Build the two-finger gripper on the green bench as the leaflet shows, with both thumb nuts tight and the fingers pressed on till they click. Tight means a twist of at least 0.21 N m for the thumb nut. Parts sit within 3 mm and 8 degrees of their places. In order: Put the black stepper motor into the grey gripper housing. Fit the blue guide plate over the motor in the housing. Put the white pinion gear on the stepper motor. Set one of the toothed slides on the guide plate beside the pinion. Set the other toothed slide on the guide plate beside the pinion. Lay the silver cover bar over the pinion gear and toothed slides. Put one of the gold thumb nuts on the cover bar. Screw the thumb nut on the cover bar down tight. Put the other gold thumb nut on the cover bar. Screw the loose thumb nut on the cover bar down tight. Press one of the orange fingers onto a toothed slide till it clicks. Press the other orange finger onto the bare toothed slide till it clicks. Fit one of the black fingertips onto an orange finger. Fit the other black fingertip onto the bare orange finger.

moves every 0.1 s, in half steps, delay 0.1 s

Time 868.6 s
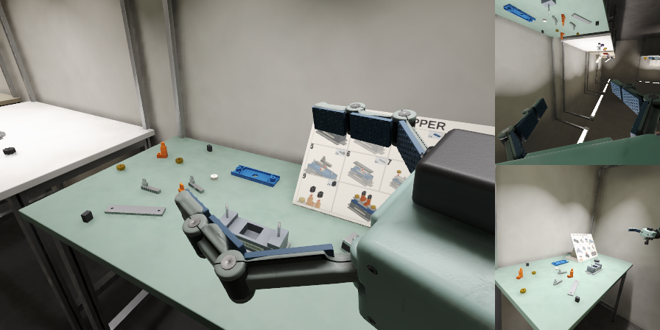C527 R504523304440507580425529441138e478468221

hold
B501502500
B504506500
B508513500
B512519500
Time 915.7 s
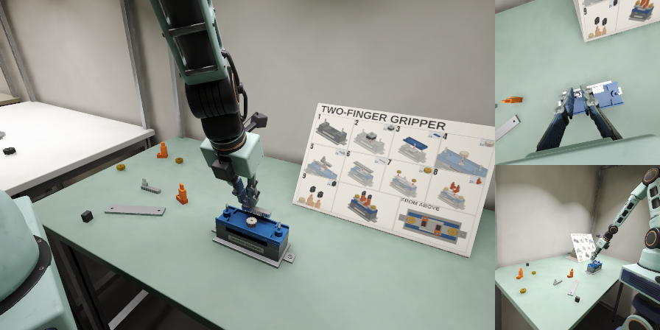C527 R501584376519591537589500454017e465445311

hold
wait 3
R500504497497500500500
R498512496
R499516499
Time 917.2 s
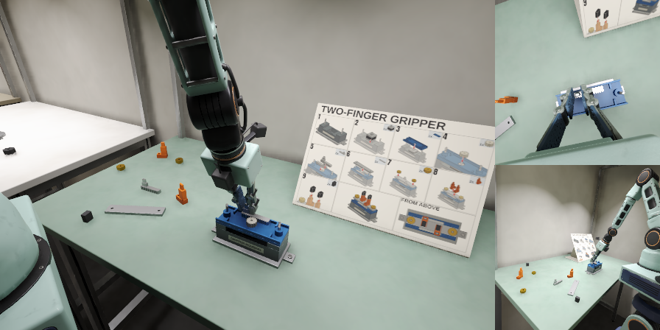C527 R501589375518591536589500454017e466446319

hold
hold
R500500500500500500510
R500500500500500500509
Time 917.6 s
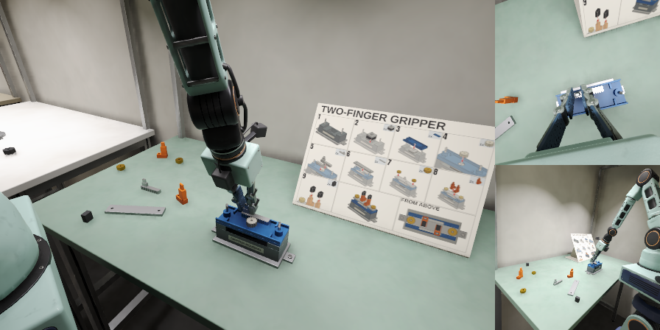C527 R501589375518591536589500454017e466446319

hold
hold
hold
hold
R499482499
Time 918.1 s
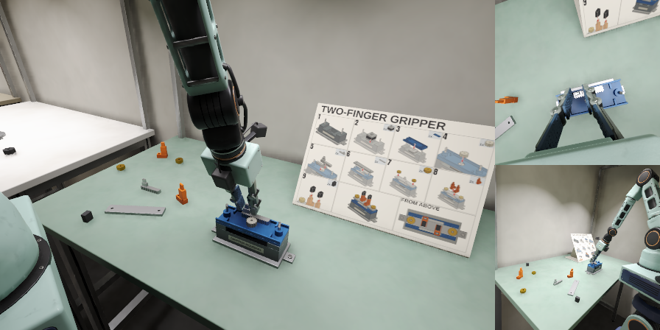C527 R501589375518591536589500454026e466446319

R497466500500498500500
R486460509500490500500e518500418
R471466522500480500500e527508426
R455480532500470500500e526512453
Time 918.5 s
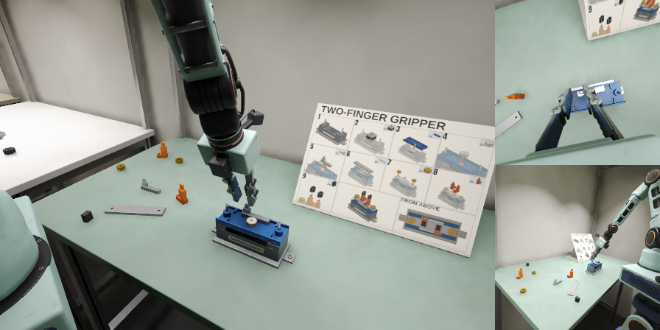C527 R499583377517592537591500459026e467446308

R443494539501464501500e529516478
R439500544501464501500e534520491
R440504542500462500500e538522498
R439504541500462500500
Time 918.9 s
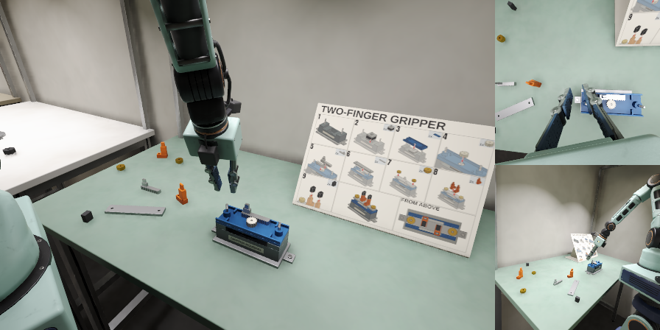C527 R487581385507592540599500483026e472448302

R437506542501462501500
R440506539501464501500
R441506541501464501503
R440506539500464500500
